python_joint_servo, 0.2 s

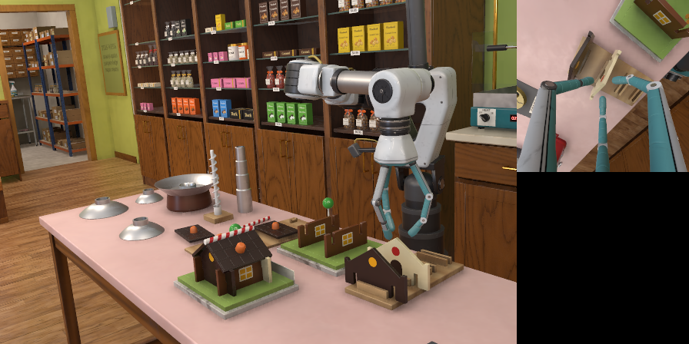R joints 106 -6 -95 72 102 -87 -91, 599 197 124, 0 0 -100, -98 20 0, 42, tips 0 -27 200, 24 14 200, -24 14 199. Torso joints 277. Base. Camera 1569 654 502, -75 -63 -22, -63 77 -8
arm.servo_j([1.850, -0.107, -1.665, 1.261, 1.776, -1.518, -1.586])
arm.gripper.move(0.042)
arm.move_thumb(0.000, -0.027, 0.200)
arm.move_index(0.024, 0.014, 0.200)
arm.move_middle(-0.024, 0.014, 0.199)
torso.move(0.277)
base.move(0.000, 0.000, 0.000)

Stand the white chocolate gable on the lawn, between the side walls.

arm.servo_j([1.809, -0.096, -1.690, 1.285, 1.741, -1.483, -1.574])
